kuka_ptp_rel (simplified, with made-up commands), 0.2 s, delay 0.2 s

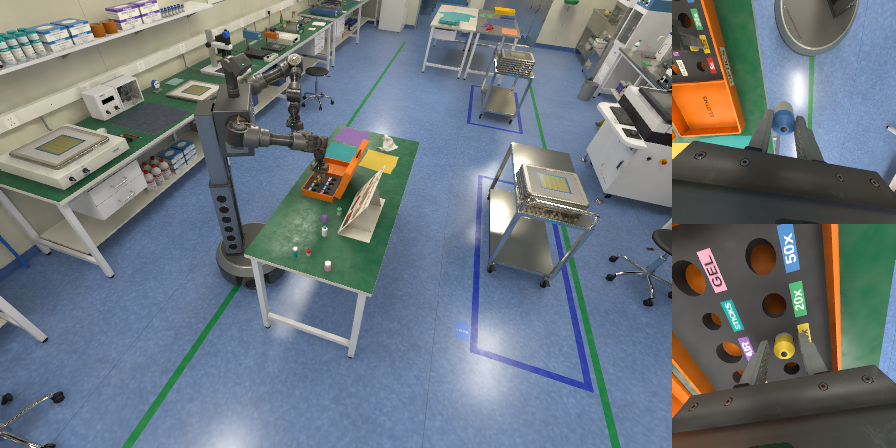R joints 78 -4 -114 66 -64 -2 100, 522 -14 47, 0 0 -100, -88 48 0, 40. L joints 111 26 -122 136 -61 -2 -122, 380 200 242, 0 0 -100, -70 71 0, 29. Torso joints 845. Base. Camera 287 -1807 1377, 15 71 -69, 99 -15 5

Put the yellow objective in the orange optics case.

R: PTP_REL {A1 2.26, A2 0.64, A3 0.27, A4 2.90, A5 -0.86, A6 0.85, A7 1.97}
L: PTP_REL {A1 -0.25, A2 -0.04, A3 -0.10, A4 -0.05, A5 0.03, A6 -0.29, A7 -0.04}
L: GRIP(25.9)
SET_torso({t1 1.7})
